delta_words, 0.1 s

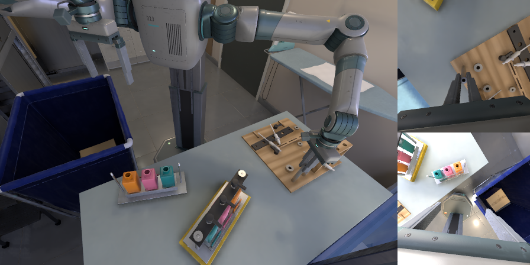R -287 318 538, 0 100 0, -95 0 30, 128. L 458 658 404, 0 100 0, -10 0 100, 16. Base. Camera 789, 1 74 67, 100 -1 0

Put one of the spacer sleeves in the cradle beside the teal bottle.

R right 0 L up 26 tipaway 0 close 4 B500500500
